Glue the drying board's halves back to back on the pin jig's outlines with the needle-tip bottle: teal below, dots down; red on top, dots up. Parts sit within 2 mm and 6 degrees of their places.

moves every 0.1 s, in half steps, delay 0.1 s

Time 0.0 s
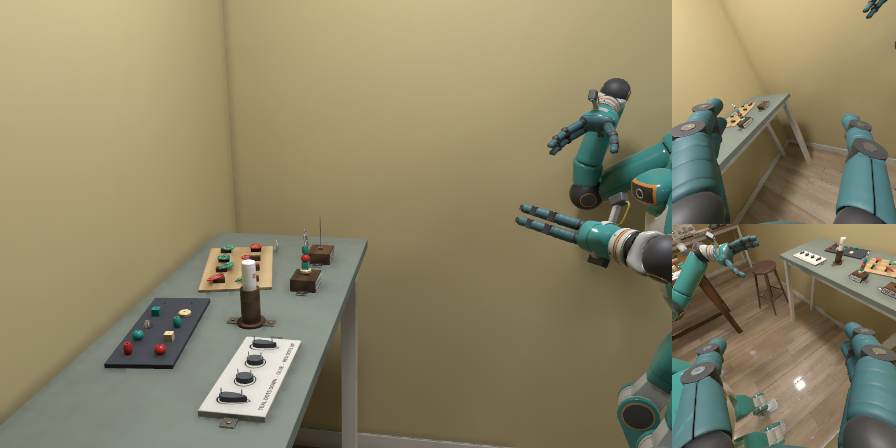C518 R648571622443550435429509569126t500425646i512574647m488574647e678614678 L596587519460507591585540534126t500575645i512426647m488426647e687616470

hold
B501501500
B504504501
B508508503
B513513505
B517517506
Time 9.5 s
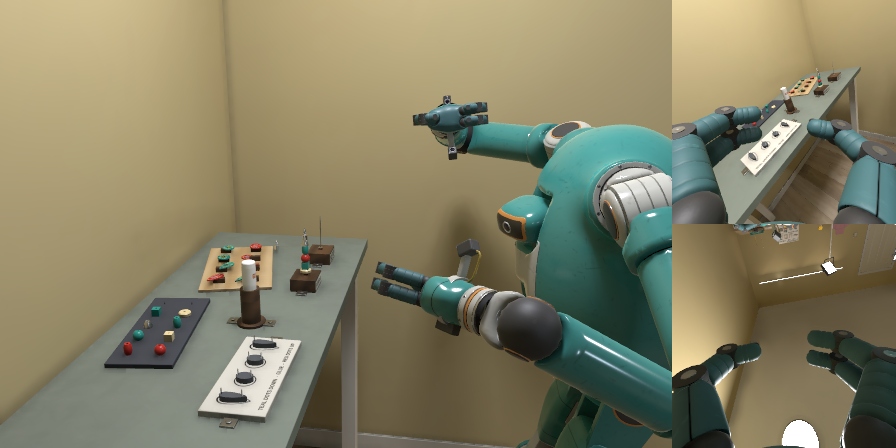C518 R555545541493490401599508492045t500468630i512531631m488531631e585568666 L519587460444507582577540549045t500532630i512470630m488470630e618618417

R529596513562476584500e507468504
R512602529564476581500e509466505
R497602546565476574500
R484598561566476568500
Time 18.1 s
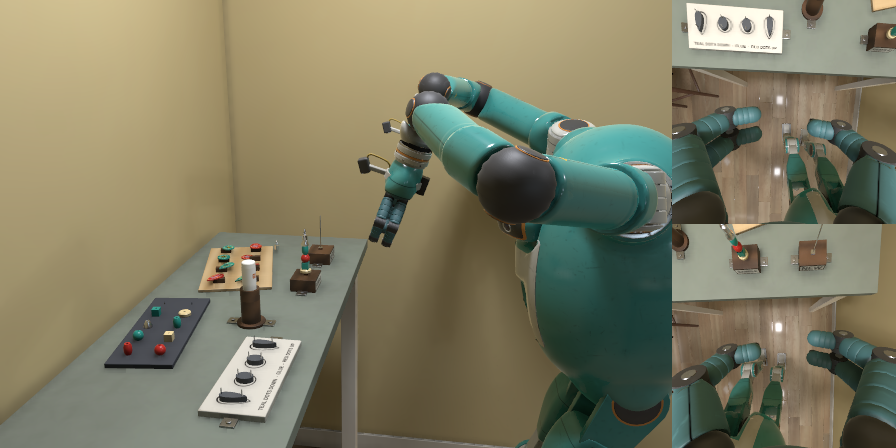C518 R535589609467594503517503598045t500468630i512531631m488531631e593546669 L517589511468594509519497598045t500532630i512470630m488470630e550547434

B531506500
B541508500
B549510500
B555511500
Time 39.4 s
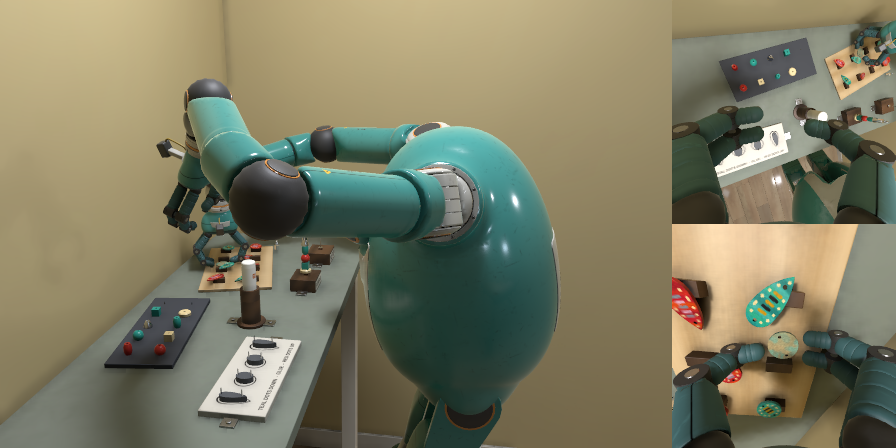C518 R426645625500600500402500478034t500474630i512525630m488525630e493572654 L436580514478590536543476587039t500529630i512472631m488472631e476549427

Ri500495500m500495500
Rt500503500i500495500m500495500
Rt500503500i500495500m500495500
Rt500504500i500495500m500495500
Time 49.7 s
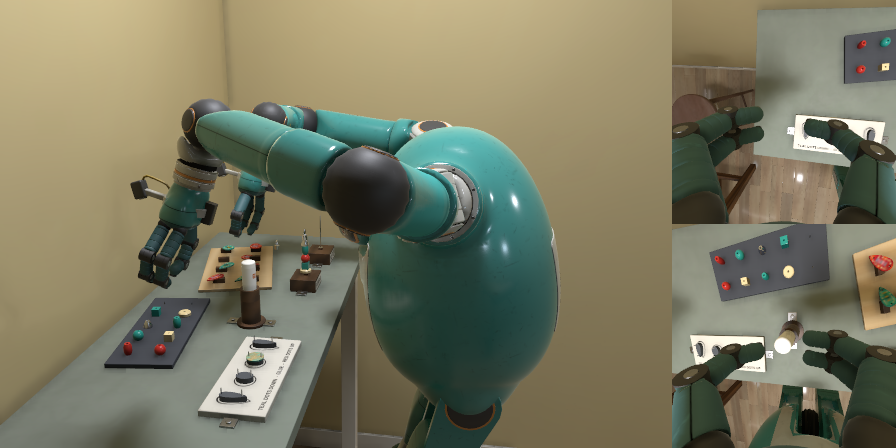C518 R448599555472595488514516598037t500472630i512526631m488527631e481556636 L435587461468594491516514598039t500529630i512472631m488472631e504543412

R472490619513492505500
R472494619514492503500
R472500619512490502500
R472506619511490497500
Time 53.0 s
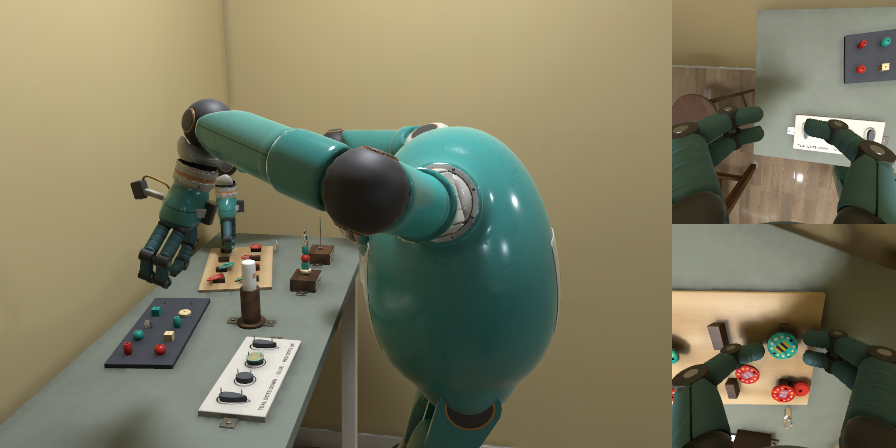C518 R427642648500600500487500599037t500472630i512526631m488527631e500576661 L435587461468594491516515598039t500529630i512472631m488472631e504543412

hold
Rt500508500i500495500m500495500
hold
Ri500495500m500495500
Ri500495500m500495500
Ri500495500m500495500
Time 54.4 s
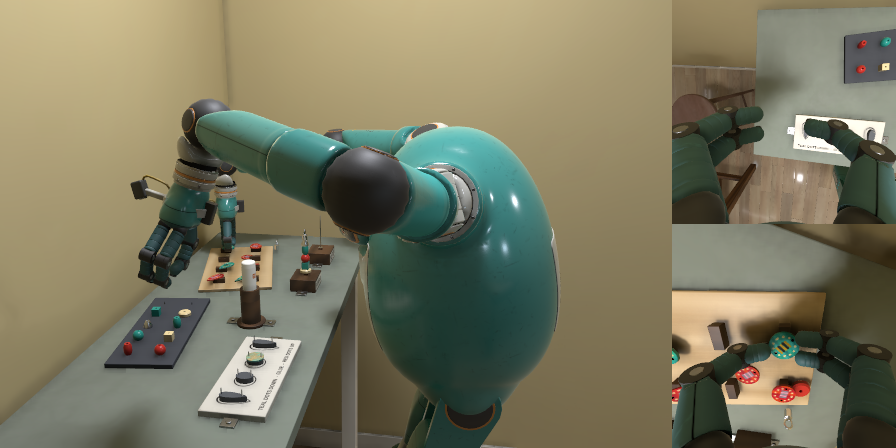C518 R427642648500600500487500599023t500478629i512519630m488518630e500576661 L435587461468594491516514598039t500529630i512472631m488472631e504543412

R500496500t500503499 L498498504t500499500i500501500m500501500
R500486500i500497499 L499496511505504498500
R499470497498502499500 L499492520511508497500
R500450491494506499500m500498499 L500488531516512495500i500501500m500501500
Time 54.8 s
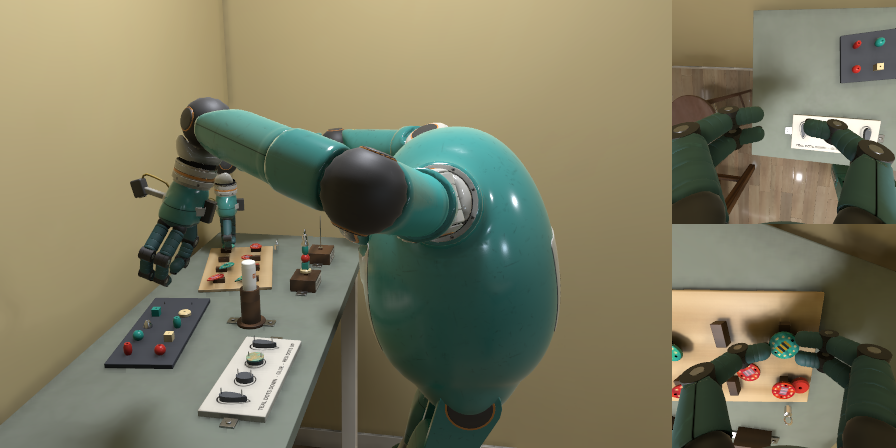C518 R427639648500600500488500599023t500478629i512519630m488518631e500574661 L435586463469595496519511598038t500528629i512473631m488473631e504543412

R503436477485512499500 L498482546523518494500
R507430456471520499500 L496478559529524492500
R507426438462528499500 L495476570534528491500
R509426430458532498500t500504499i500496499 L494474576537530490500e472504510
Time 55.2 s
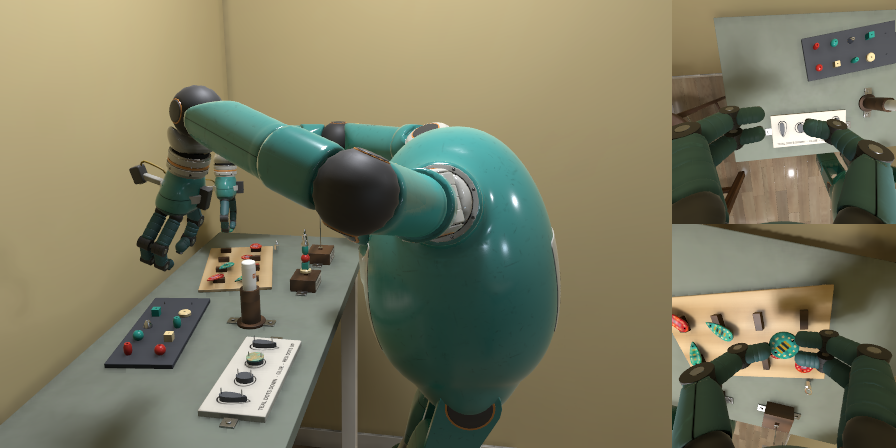C518 R428624638499598481502519598023t500478629i512519630m488518630e502570663 L434582476475595520535489593037t500528630i512473631m488473631e500544413

R510426429454532497500 L495472579540530492500
R509426426454532494500 L494470580542530493500
R509426426453532491500 L494474580543528495500
R509428426452530489500 L493474582544528498500
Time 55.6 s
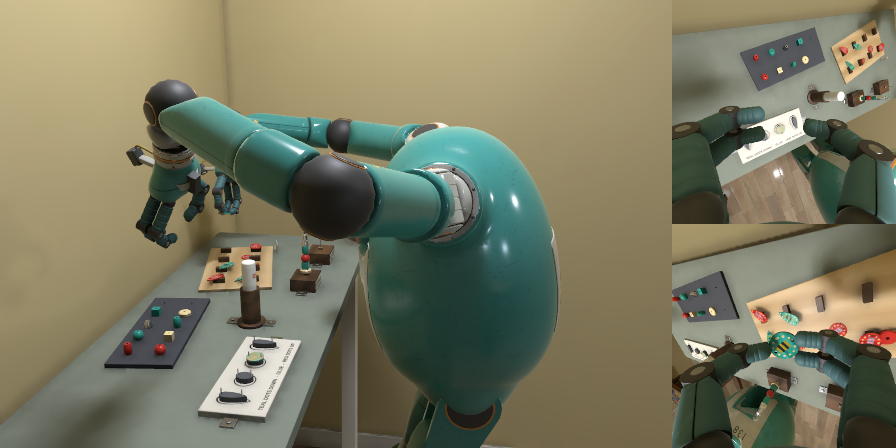C518 R430607621494587451526549583023t500478630i512518631m488518630e505569666 L433575494489585552553461575037t500528630i512473631m488473631e493546416

R509428426452528489500e515502510 L496474581545526501500
R509428426451526486500e513502509 L496474581546524502500
R509428426450524483500 L496474581546524503500
R509430426452522480500 L493476582546522506500
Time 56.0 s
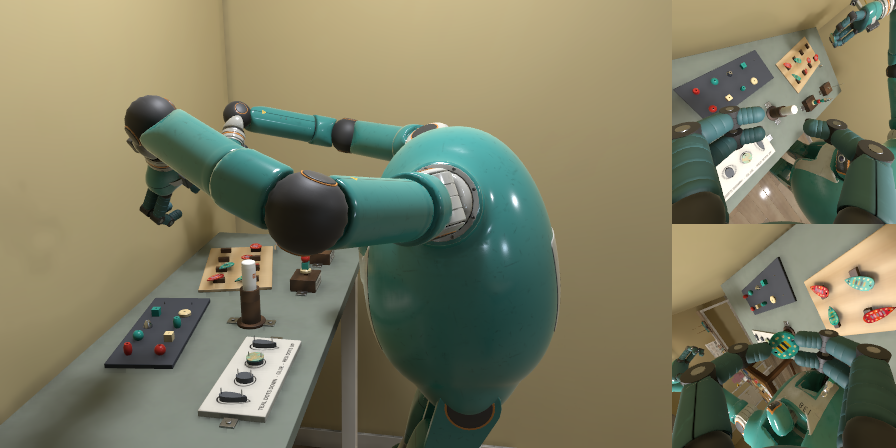C518 R432591604489565425547570554023t500478630i512518631m488518630e508570668 L433569513501562578566441546037t500528630i512473631m488473631e485553419

R509428426452520480500 L495476583548520507500e462544521
R510428424450518479500 L495476583550518508500
R510430424449514476500 L497476584549514510500
R507430425449512476500 L497478584547512509500
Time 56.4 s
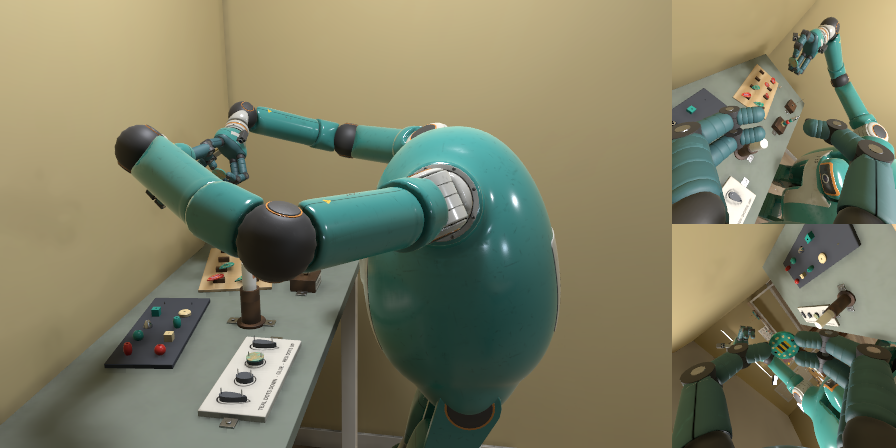C518 R434575587486536408564574519023t500478630i512518631m488518630e508574667 L432563532510531595574434513037t500528630i512473631m488473631e476564425

R506432427451510477500 L498478582543512509500
R508434428452508475500 L500480583539510507500
R506444431459506479500 L503486576530508507500
R501464437472506488500 L504492565518504505500
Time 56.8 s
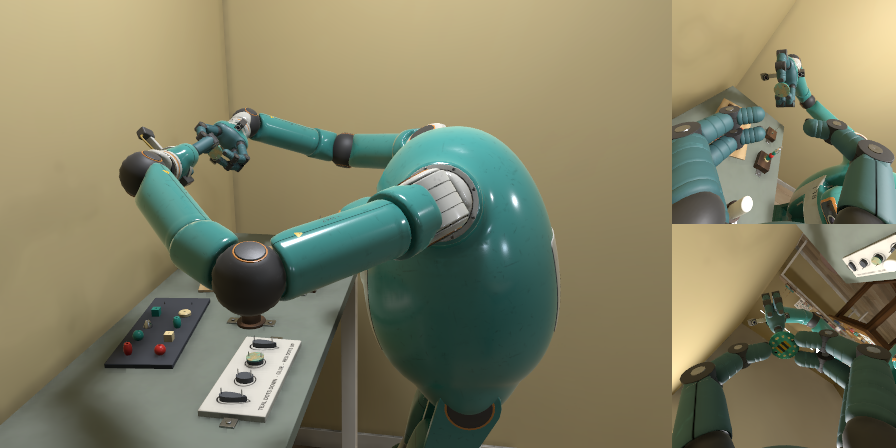C518 R435560571483506402577563491023t500478630i512518631m488518630e505580664 L432558549517504598578438489037t500528630i512473631m488473631e467579437

R499480450485504494500 L505496550508502502500e481510533
R498492465 L506500532e489498517
R497498480498500499500 L505500516
R497502492
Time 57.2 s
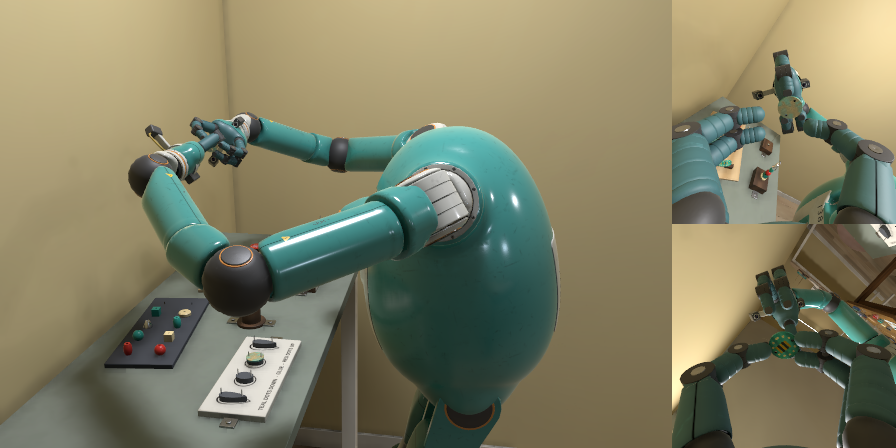C518 R434557563481500402578560485023t500479630i512518631m488518630e502582661 L433558557518500598578439486037t500528630i512473631m488473631e464580442

L501500503
hold
hold
hold
hold
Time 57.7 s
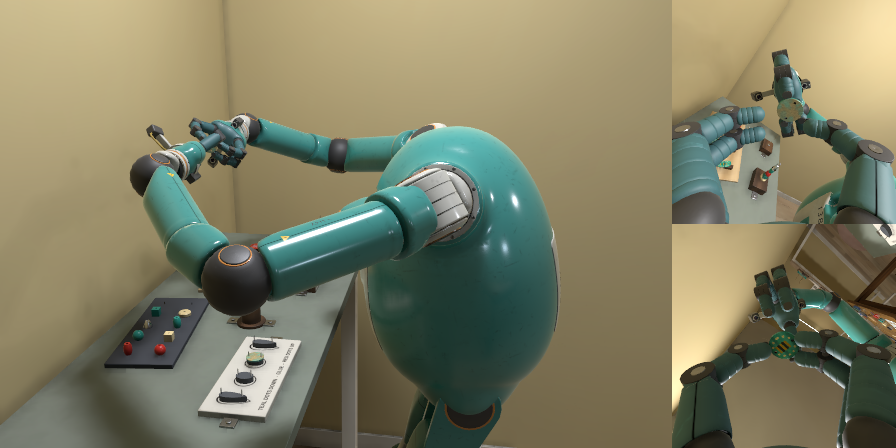C518 R434557563481500402578560485023t500479630i512518631m488518630e502582661 L433558557518500598578439486037t500528630i512473631m488473631e464580442

hold
R497500501
hold
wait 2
L501498503503496499500
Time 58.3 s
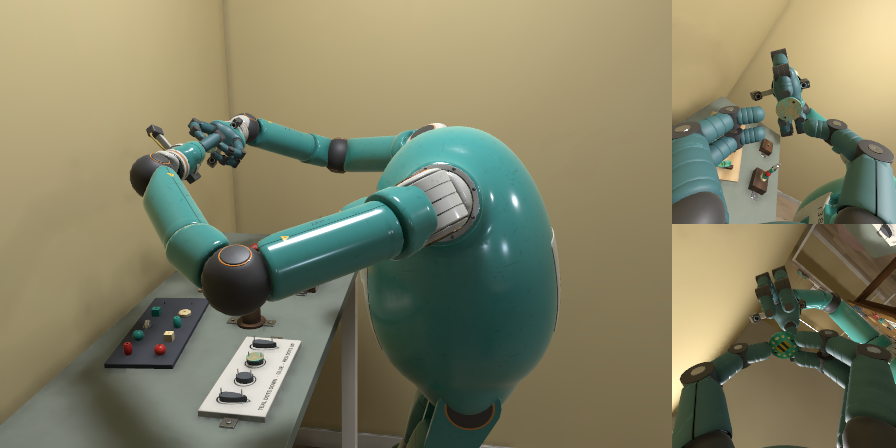C518 R434557563481500402578560485023t500479630i512518631m488518630e502582661 L433558557518500598578439486037t500528630i512473631m488473631e464580442

L503496506504492500500
L506494514506490501500
L507492522508488502500
L504496522
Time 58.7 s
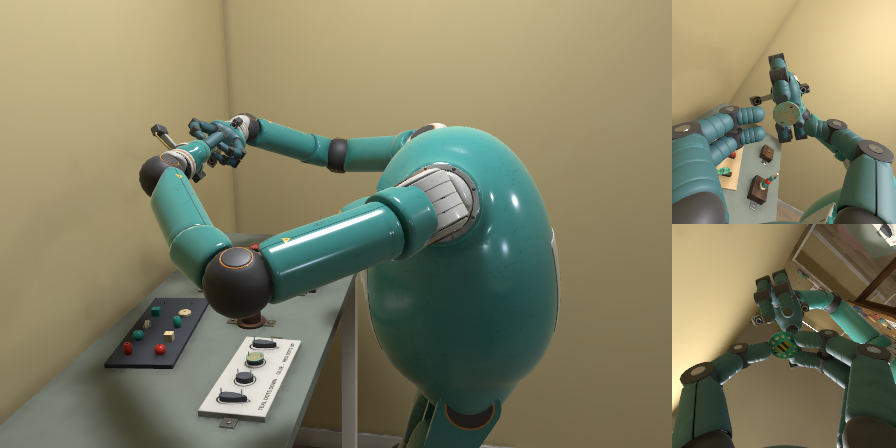C518 R434557563481500402578560485023t500479630i512518631m488518630e502582661 L434556560511496599579440489037t500528630i512473631m488473631e464581441

L502498517
L502500510501500498500
Ri500496498m500499500
hold
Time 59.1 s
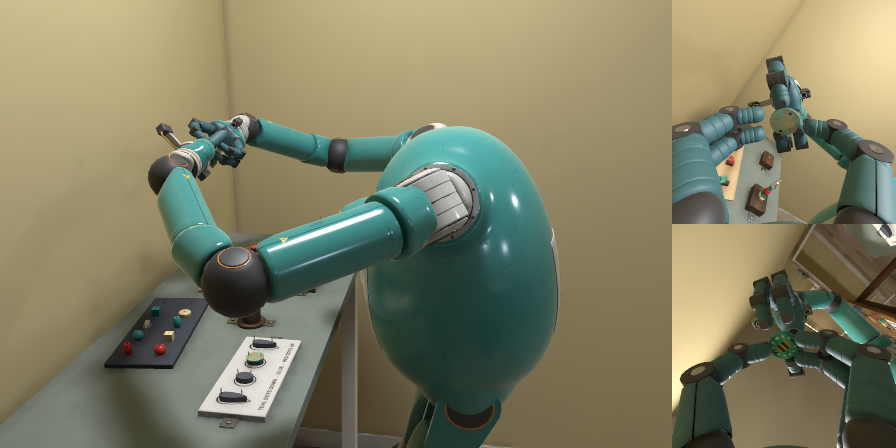C518 R434557563481500402578560485023t500479630i512518631m488518630e502582661 L434556563510495599579440489037t500528630i512473631m488473631e463581443

hold
Lt500495500i500505500m500505500
hold
Li500505500m500505500
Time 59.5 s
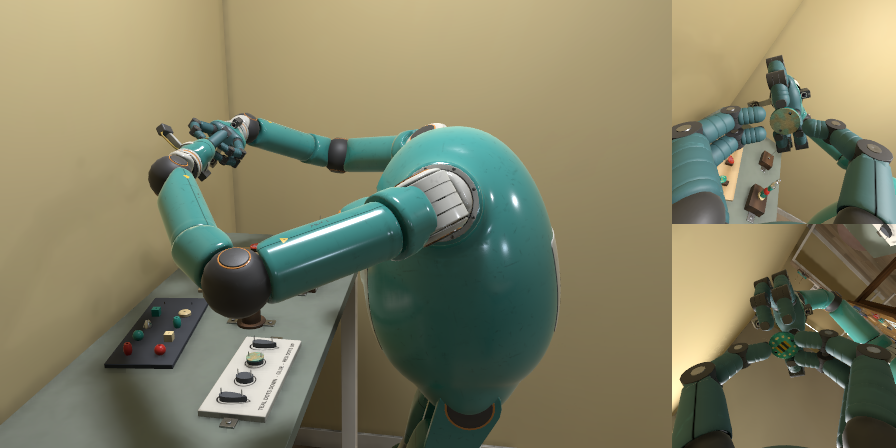C518 R434557563481500402578560485023t500478630i512518630m488518631e502582661 L434556563510495599579440489031t500525630i512477631m488477631e463581443

Lt500497500i500505500m500505500
Li500505500m500505500
Lt500502500i500505500m500505500
Li500502500m500505500
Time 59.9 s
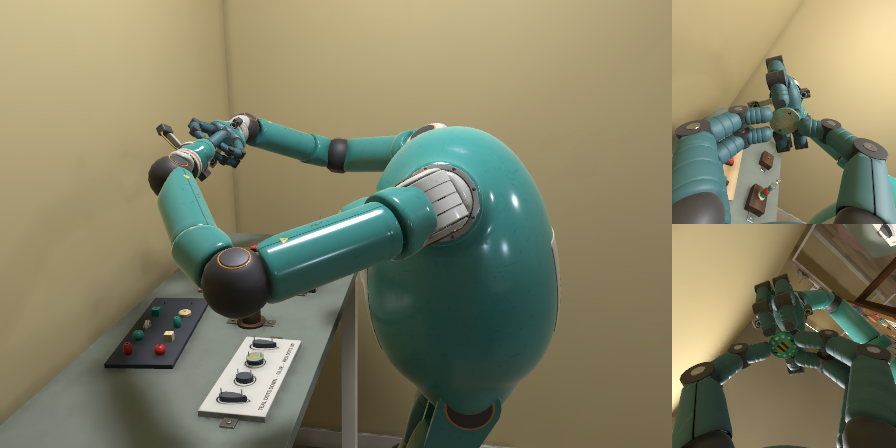C518 R434557563481500402578560485023t500478630i512518630m488518631e502582661 L434556563510495599579440489024t500523630i512481631m488482631e463581443

Li500500499m500505500
R500502500 Lt500498499i500501499m500501499
Lt500495498i500503499m500502498
Lt500496499i500502500m500501499
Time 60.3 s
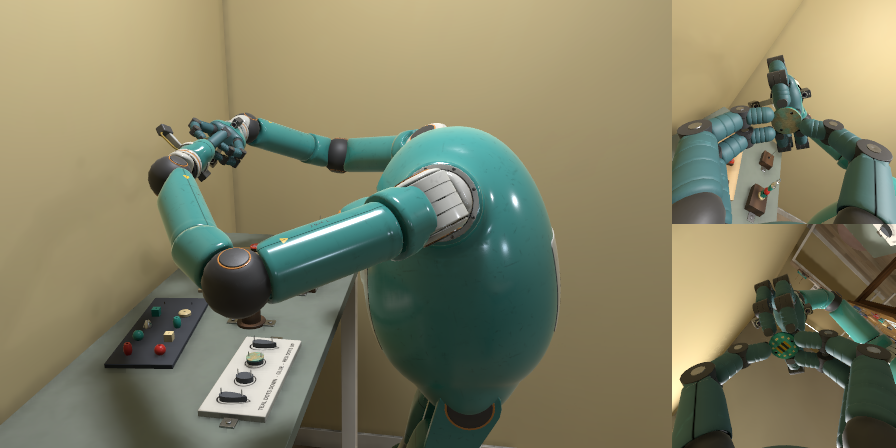C518 R434557563481500402578560485023t500478630i512518630m488518631e502582661 L434556563510495599579440489024t500524629i512482630m488483631e463582443

L500498500
Li500503499m500502499
Lt500498499
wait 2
Rt500502498i500498499
Rt500499500i500499500m500499500
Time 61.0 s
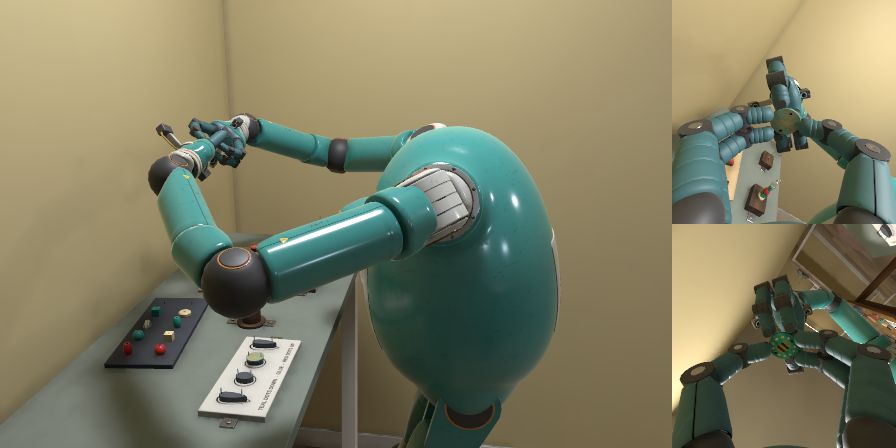C518 R434557563481500402578560485023t500478630i512518630m488518631e502582661 L434556563510495599579440489024t500523629i512482631m488482631e463581443

Rt500498500i500502500m500502500
Rt500497500i500503500m500503500
Rt500496500i500505500m500505500
Rt500495500i500507500m500507500
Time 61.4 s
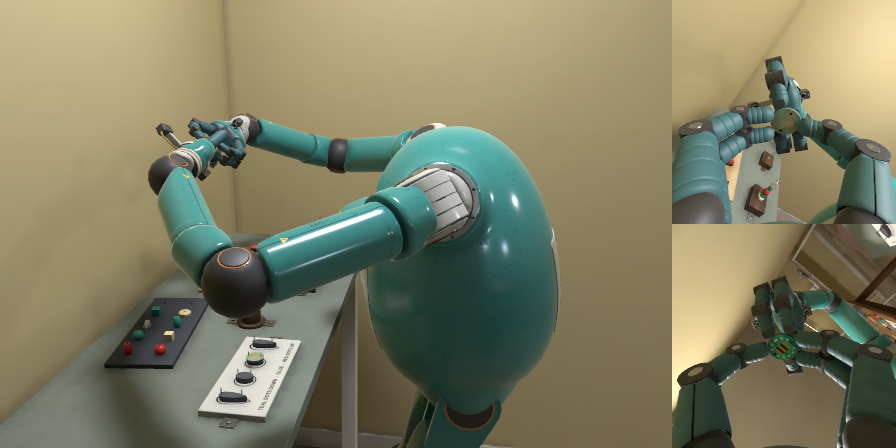C518 R434557563481500402578560485028t500475630i512521630m488521631e502582661 L434556563510495599579440489024t500523629i512482631m488483631e463581443

hold
hold
Rt500500499
hold
R502500505 L500500496
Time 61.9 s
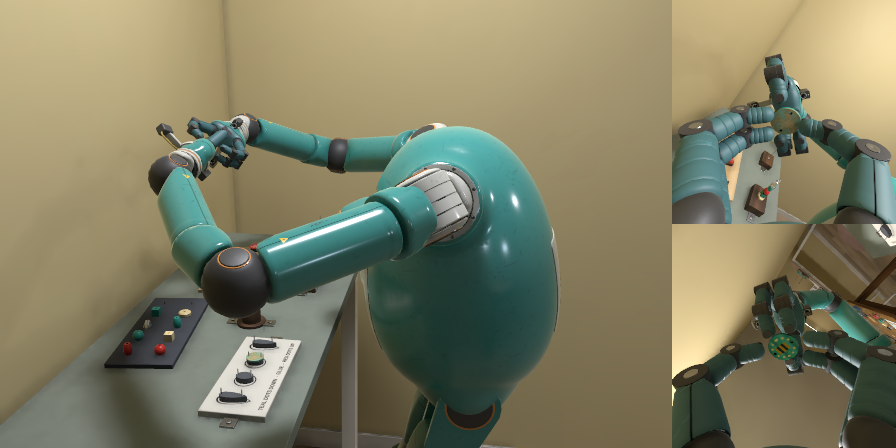C518 R434557563481500402578560485037t500472629i512526630m488526631e502582661 L434556563510495599579440489024t500523629i512482631m488483631e463581443

R503500515 L498502486
R506504532504498502500 L499506468496498498500
R509512552512496504500 L501514451491498495500
R510528555522492509500 L507526438481498488500
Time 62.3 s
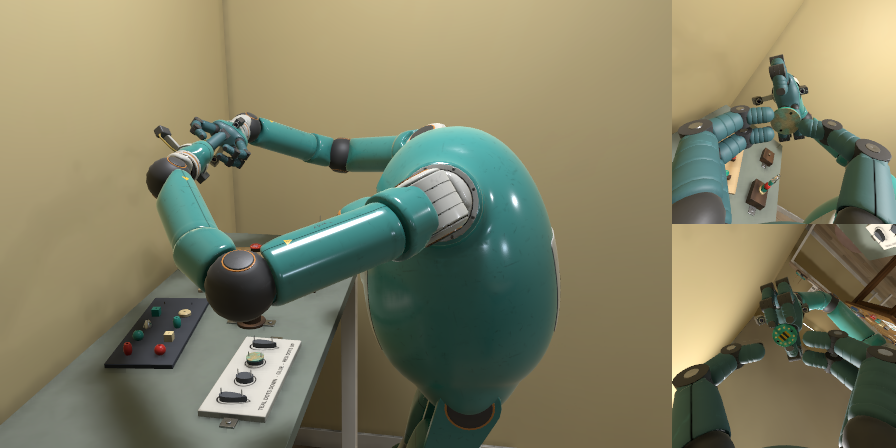C518 R435559570483503402578562488037t500472629i512526630m488526631e505581664 L434558556509498600578438492024t500523629i512482631m488483631e467581437

R506550544537488515500 L514544433466496478500
R502566530547482518500 L520558431456494472500i500504497
R502570526552480520500 L523562429452492471500
R503572524552478520500 L523564429452490471500t500497499
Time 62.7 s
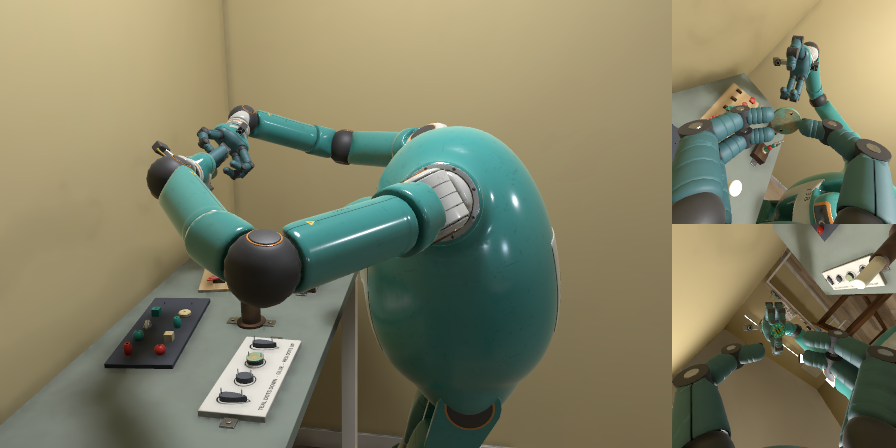C518 R437572578492533406569570519037t500472629i512526630m488526631e505575665 L438570541507526596565425515024t500524630i512483630m488483631e476567425

R503572524552474518500 L523564431452488471500
R501574523551470515500 L524564431452486471500t500496499
R501574523549468514500 L524564431451484472500
R501574523548464511500 L524564431450482474500
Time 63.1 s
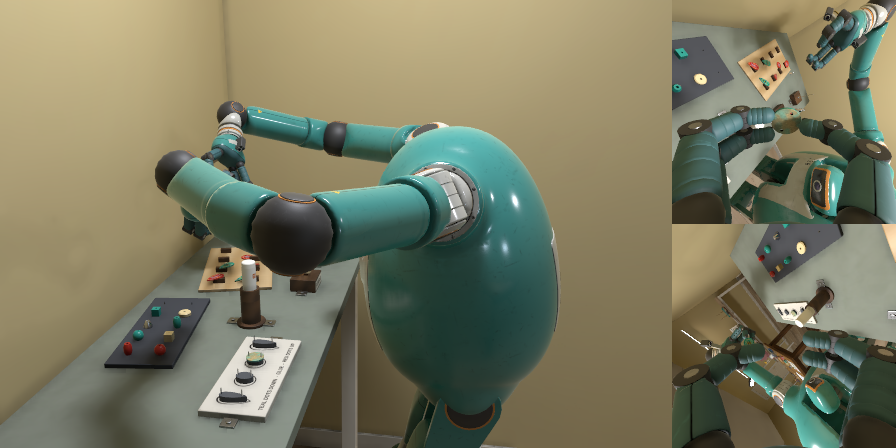C518 R438589584505565424552563558037t500472629i512526630m488526631e499570661 L444585526506557582545425549023t500524630i512483630m488483631e485555419

R502572522547462509500 L524564431451478477500
R502574522545460505500 L522564432452476480500
R502576522542458502500 L523566433451474481500i500503499
R501576521539456498500 L525566434452472484500
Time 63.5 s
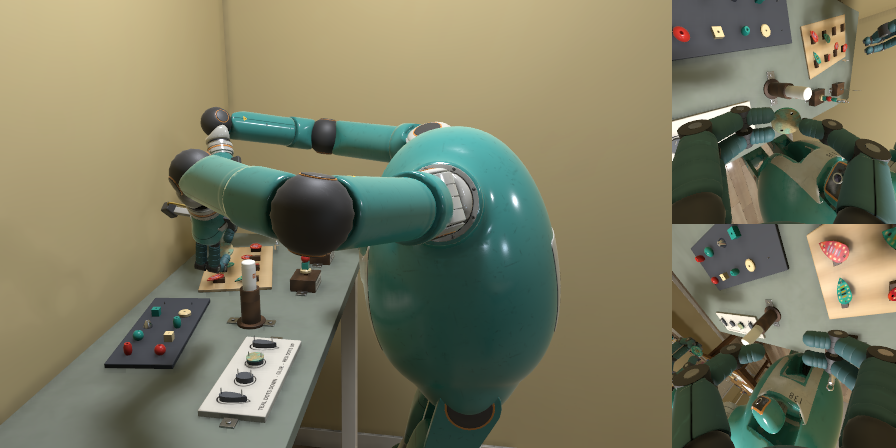C518 R439606590521586453527541587037t500472629i512526630m488526631e491568652 L449599510504582558522443579023t500524630i512483630m488483631e490550417

R500576522539454495500 L523566433453470487500m500501500e507488499
R502576522538454493500 L523566433452468489500e502490501
R505578521536456492500e464504443 L525566434453466491500t500497499
R507574517531462493500e474496455 L524568436454466494500
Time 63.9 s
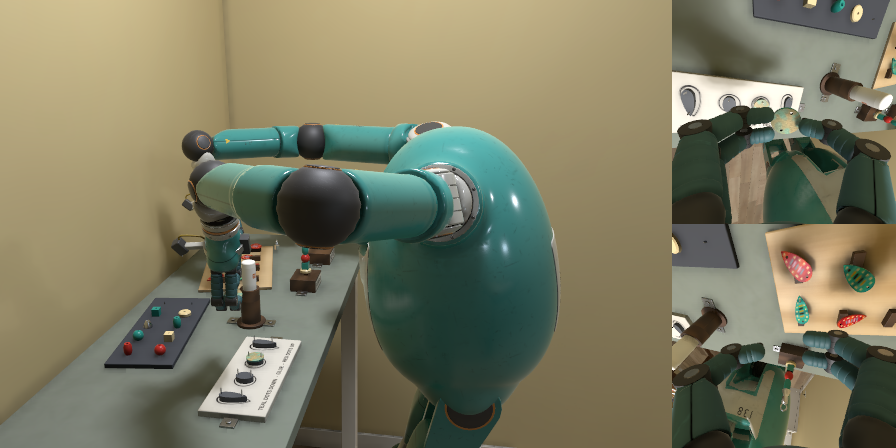C518 R440623595537592489495514599037t500472629i512526630m488526631e483569640 L454614495501596526497474596023t500524630i512482630m488483631e491548416

R514572512521476495500e488506476 L523570438456468493500
R517558507510488498500 L519568451463474494500t500497498
R514540503 L511566470477484497500
R509524500 L506556485488492498500
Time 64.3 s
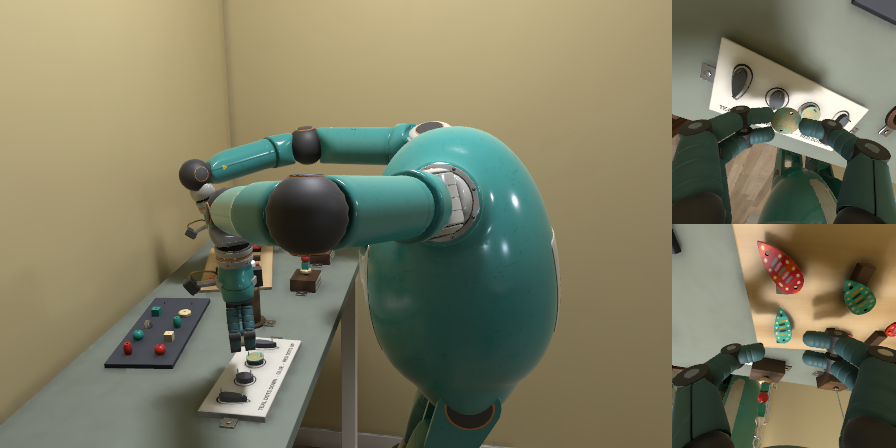C518 R443635598539592502483505599037t500472629i512526630m488526631e481571637 L458629484502600501478500597023t500524630i512482630m488483631e487552418

R504508500500500500500 L503538495
L501522498
hold
hold
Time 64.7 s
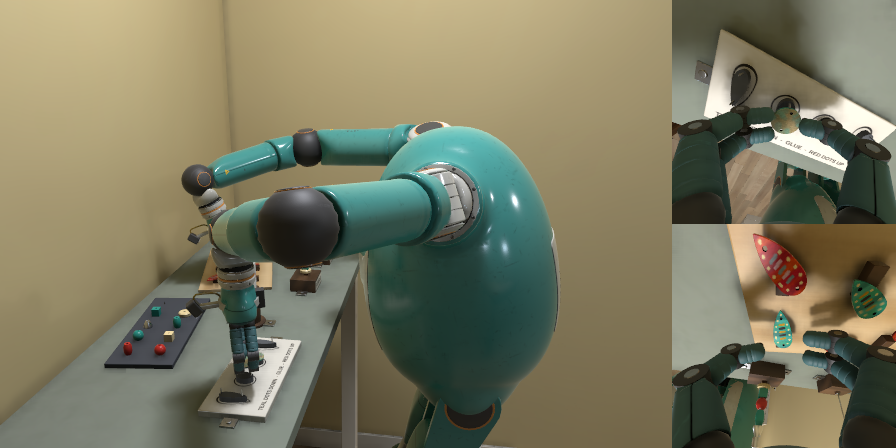C518 R443636598539592502483505598037t500472629i512526630m488526631e481572637 L458635483503600499476502597024t500524630i512482630m488483631e485555418

hold
hold
hold
L500498500
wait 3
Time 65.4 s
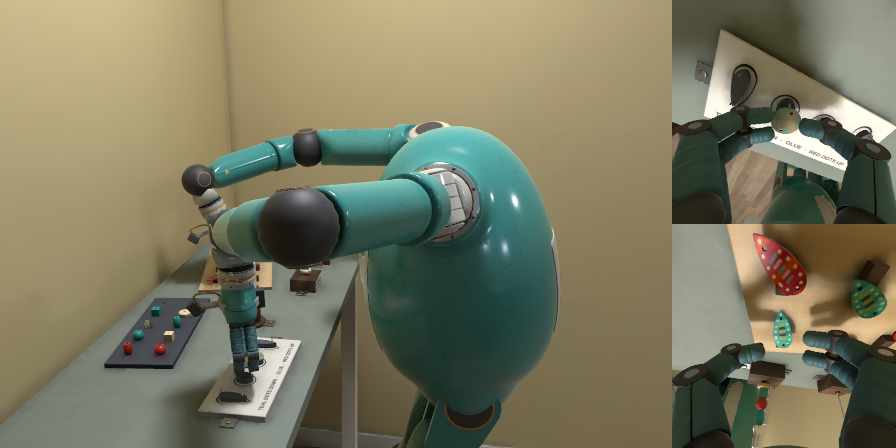C518 R443636598539592502483505599037t500472629i512526630m488526631e481572637 L458635483503600499476502597024t500524630i512482630m488483631e486555418

L500502500503500499500
L500504500505502498500
L499506497508502497500
L499504497509502496500
L501502498
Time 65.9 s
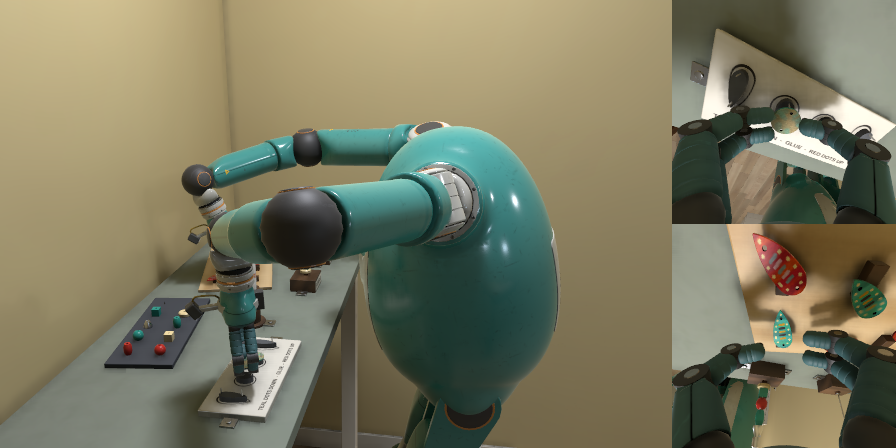C518 R443636598539592502483505599037t500472629i512526630m488526631e481572637 L458636482504600503477498597024t500524630i512482630m488483631e487555417

hold
hold
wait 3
L500502500
hold
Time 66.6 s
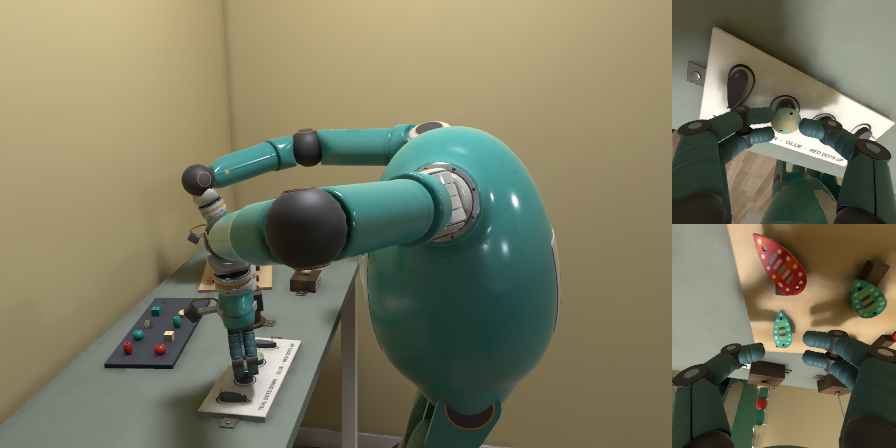C518 R443636598539592502483505599037t500472629i512526630m488526631e481572637 L458636482505600504478497597024t500524630i512482630m488483631e488555417

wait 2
L501502498
L501504498
L500506500
L500508500
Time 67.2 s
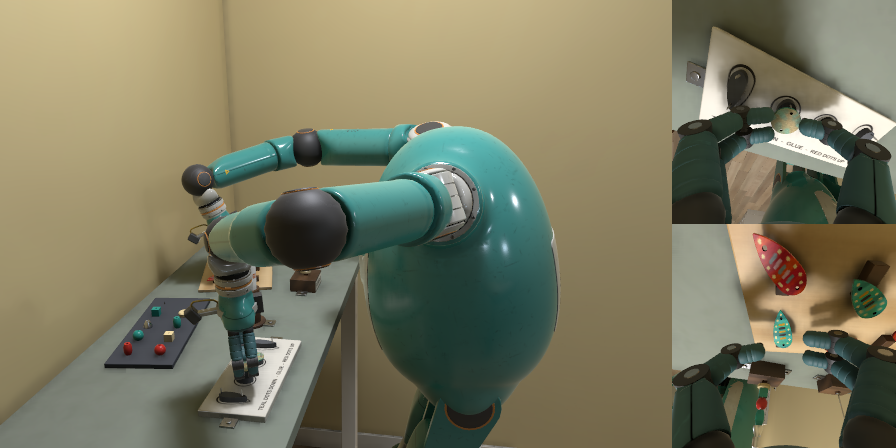C518 R443636598539592502483505599037t500472629i512526630m488526631e481572637 L458637482505600504478497597024t500524630i512482630m488483631e488555417

L500508500
L500510500
L500512500
L500512500
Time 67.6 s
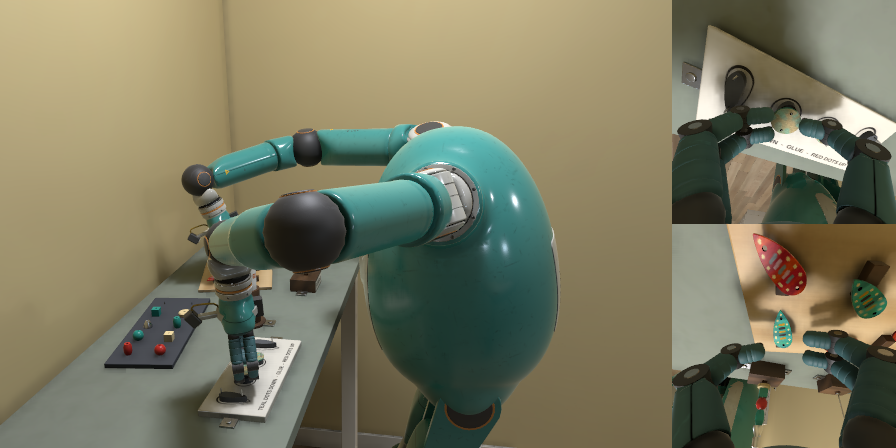C518 R443636598539592502483505599037t500472629i512526630m488526631e481572637 L458639482505600504478497597024t500524630i512482630m488483631e487556417

L500508500
L500504500
hold
hold
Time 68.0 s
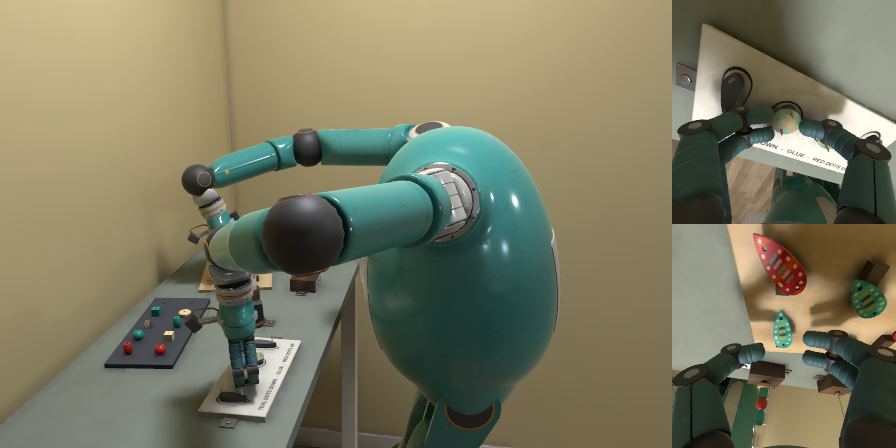C518 R443636598539592502483505599037t500472629i512526630m488526631e482572637 L458640482505600504478497597024t500524630i512482630m488483631e487557417

R503506499502500501500t500502500m500499500
R504512500501502503500t500504499i500498499m500497499
R506516501t500501500i500499500m500499500
R508518502499500502500t500502500i500498500m500498500
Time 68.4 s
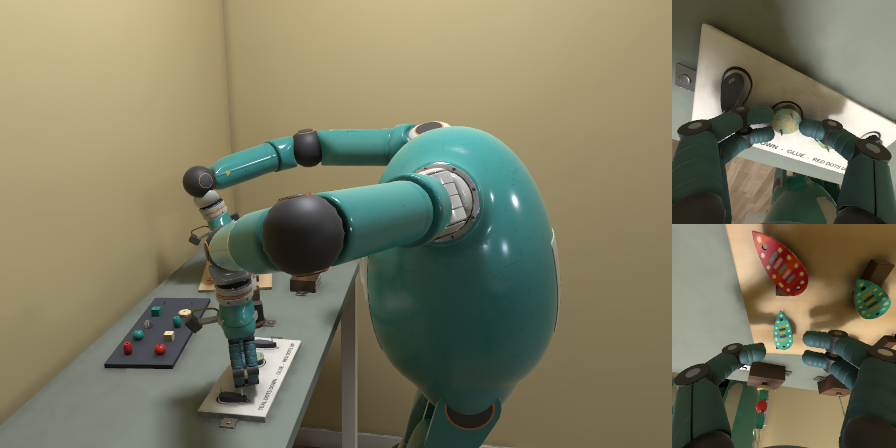C518 R444638598539592503484504599034t500474629i512526630m488525631e482572638 L458640482505600504478497597024t500524630i512482630m488483631e487557417

R507516499t500502500i500498500m500498500
R504512500m500498499
Rt500499500i500500501m500499500
Rt500501500i500498500m500498500
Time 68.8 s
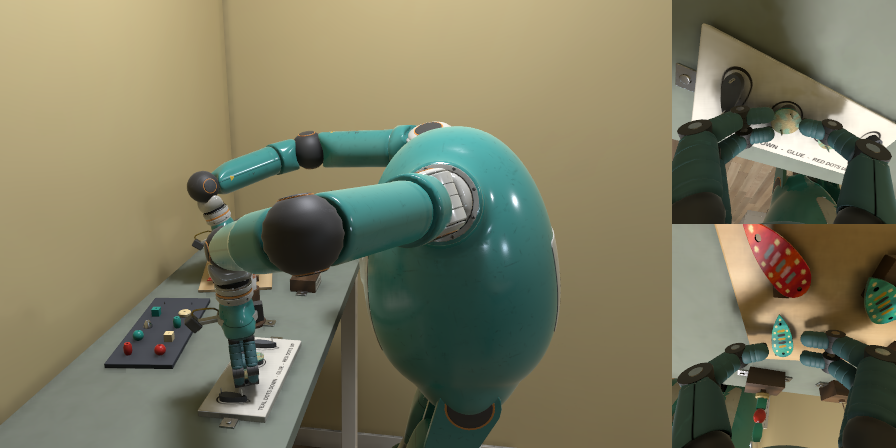C518 R445641598538592502484504599030t500476629i512524630m488523630e483574639 L458640482505600504478497597024t500524630i512482630m488483631e487557417

Rt500499500i500499500m500500501
Rt500502499i500498499m500498499
Rt500503500i500496500m500496500
Rt500504501m500495500
Rt500503501i500496501m500496501
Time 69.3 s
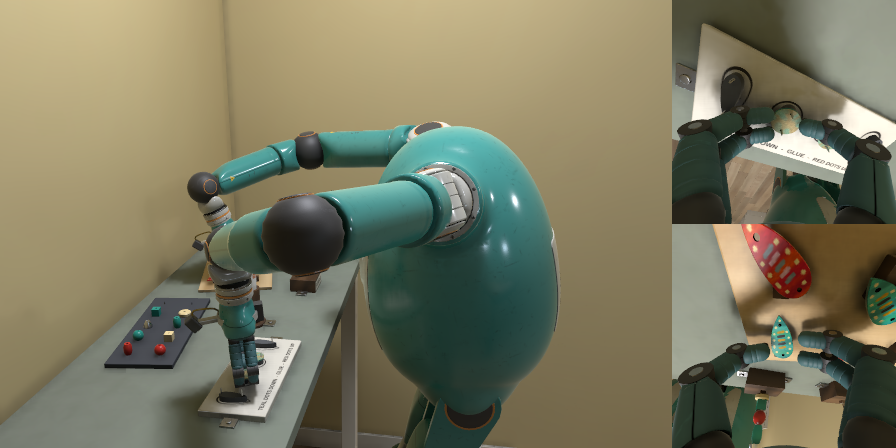C518 R445641598538592502484504599024t500479629i512520630m488519630e483574639 L458640482505600504478497597024t500524630i512482630m488483631e487557417

Rt500503500i500496500m500495500
Rt500503500i500495500m500495500
Rt500503500i500495500m500495500
Rt500503500i500495500m500495500
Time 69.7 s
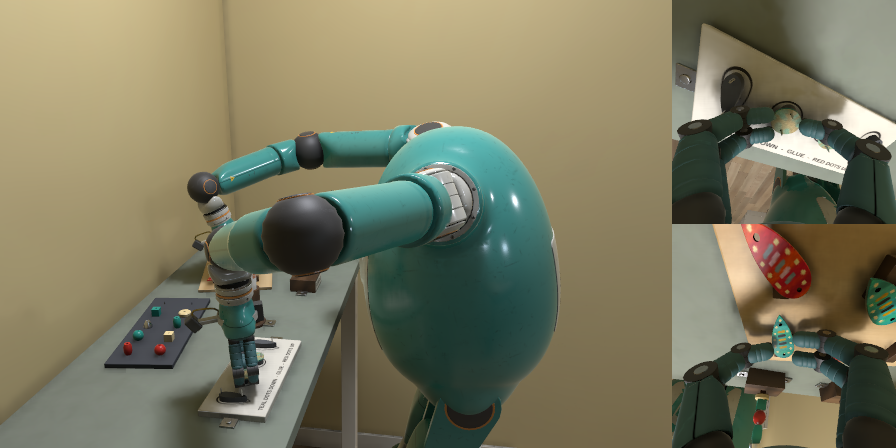C518 R445641598538592502484504599016t500482630i512515631m488515631e483574639 L458640482505600504478497597024t500524630i512482630m488483631e487557417

Rt500500499i500500499m500499500
Rt500502498i500499498m500498498
Rt500503498
Rt500504498i500497499m500497498
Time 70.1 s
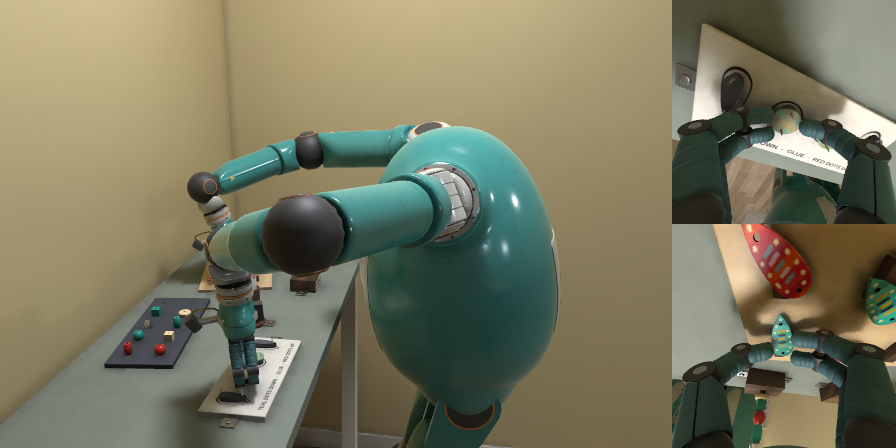C518 R445641598538592502484504599016t500481629i512515630m488514631e483574639 L458640482505600504478497597024t500524630i512482630m488483631e487557417

Ri500497500
hold
hold
Lt500498499i500501499m500501500
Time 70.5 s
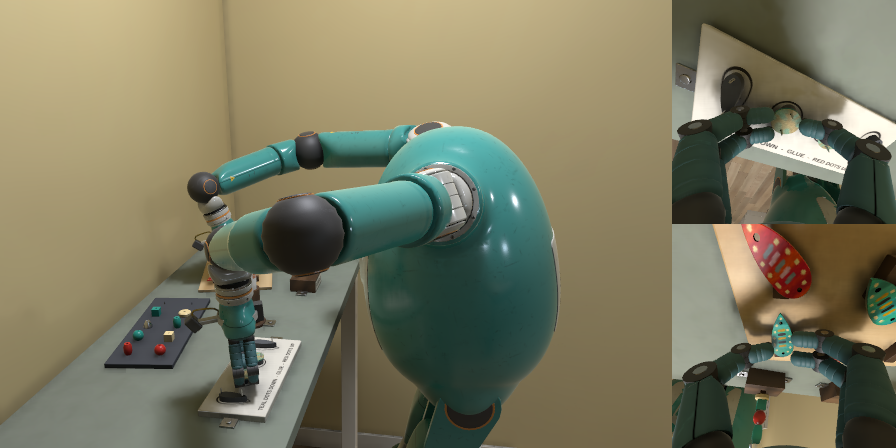C518 R445641598538592502484504599016t500481629i512515631m488514631e483574639 L458640482505600504478497597024t500524630i512482630m488483631e487557417

Lt500499500i500501500m500501500
Lt500502500i500498500m500498500
Lt500503500i500497500m500497500
Lt500505500i500495500m500495500
Lt500503500i500494500m500492500
Lt500501500
Lt500499500
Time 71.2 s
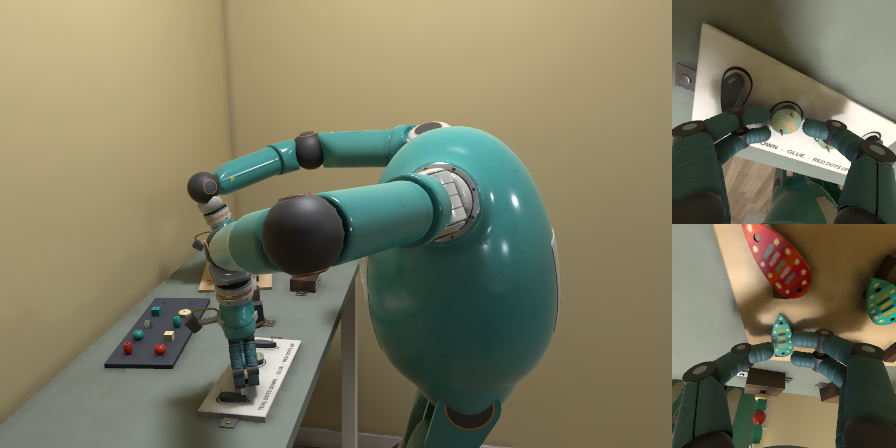C518 R445641598538592502484504599016t500481629i512515631m488514631e483574639 L458640482505600504478497597032t500528630i512478630m488478631e487557417

Lm500499499
hold
R498494499 L500494500
R498484499 L500486500
R495466497496498503500 L498470504503498499500
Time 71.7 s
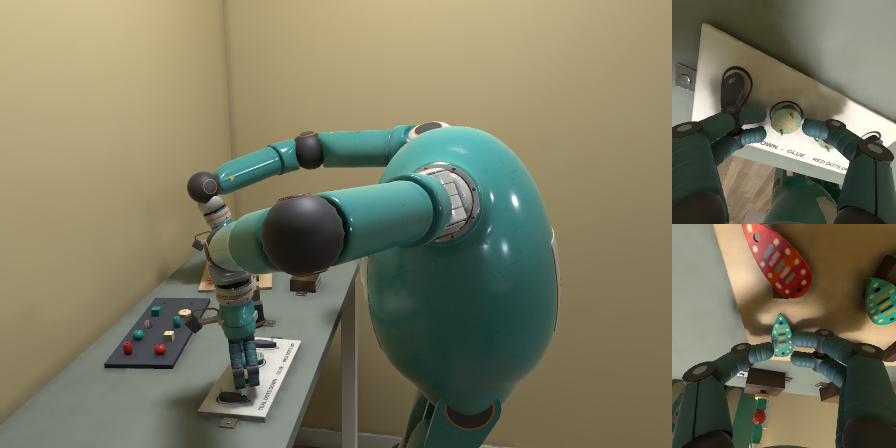C518 R445640598538592502484504599016t500481629i512515631m488514631e483573639 L458639482505600504478497597035t500527630i512475630m488475630e487556417

R491446495491496504500 L497454510506494497500
R491430491479490510500 L492440520514488494500
R493428483464482517500 L484430535523480490500
R495428479454478523500 L480426548532472487500
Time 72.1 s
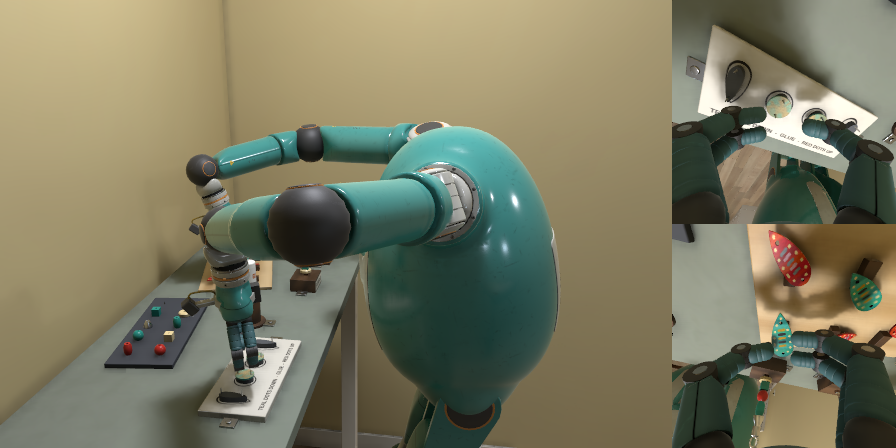C518 R443628596533594493478514596016t500481629i512515631m488514631e485568644 L457628486508599513471490595035t500527630i512475630m488475630e490552416

R495430479451478524500 L475426557536468483500
R496430478450478526500 L474426559539468482500e501488503
R494430477451478529500 L473424560540468480500e498490504
R494430477452478531500 L473424560539470477500e493496505
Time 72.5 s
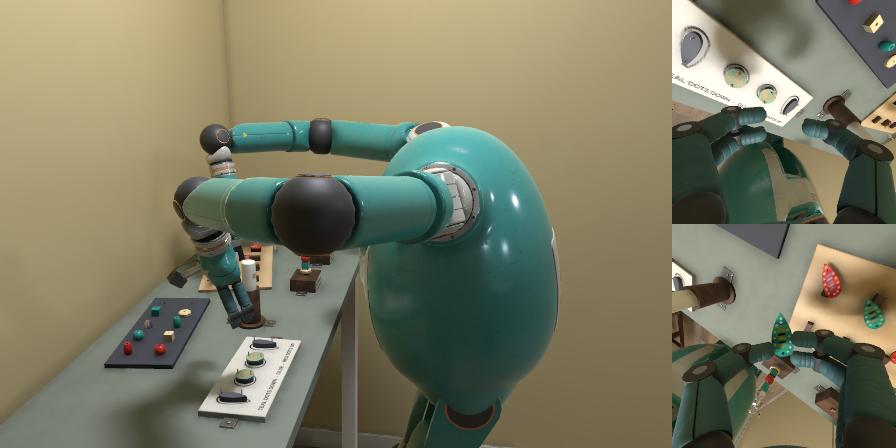C518 R442612590518591464457540581016t500481629i512515631m488514631e493567654 L452612499513590541448471580035t500527630i512475630m488475630e490549417

R494432477452478531500 L474426563541470474500
R494432477455480535500 L474426563540472471500
R495432475457482536500 L475428561538474470500
R497432476456484538500i500496498m500497499 L475428561539476468500
